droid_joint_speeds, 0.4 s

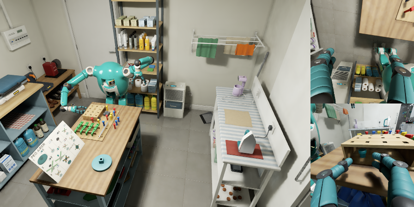R joints 70 62 -69 62 -8 81 156, 515 -182 864, -16 98 -11, 99 16 -1, 46, tips 0 -32 145, 12 31 146, -12 31 147. L joints 69 126 -24 112 -52 102 -66, 321 420 1130, 0 0 -100, 0 -100 0, 126, tips 0 75 145, 12 -74 147, -12 -74 147. Torso joints 422. Base. Camera 2187 829 2201, -81 -10 -58, -11 99 -2

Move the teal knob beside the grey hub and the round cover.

[-0.02, -0.07, -0.01, 0.14, -0.02, -0.21, -0.01, 0.63, 0.000, 0.000, 0.000, 0.000, 0.000, 0.000, 0.000, 0.000, 0.000, 0.00, 0.00, 0.00, 0.00, 0.00, 0.00, 0.00, 0.00, 0.000, 0.000, 0.000, 0.000, 0.000, 0.000, 0.000, 0.000, 0.000, 0.000, 0.000, 0.000, 0.000]
